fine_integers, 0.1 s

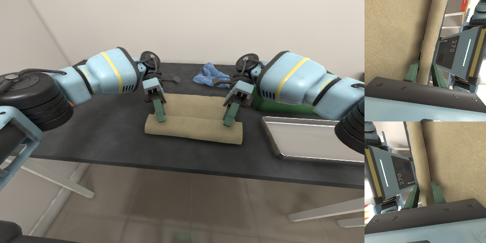R 528 -103 35, -78 34 -52, 55 0 -83, 32. L 528 100 32, -78 -35 -52, -56 0 83, 32. Base. Head 6 46. Camera 252 8 315, 69 7 -72, 10 -100 0
52817,-10332,3471,-16648,-13828,5486,3156,52766,10013,3195,16726,-13745,-5371,3231,0,0,0,994,8003

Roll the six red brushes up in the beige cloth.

52752,-11745,3479,-16683,-13891,5413,3154,52724,11415,3199,16748,-13767,-5352,3229,-11,0,0,999,8002
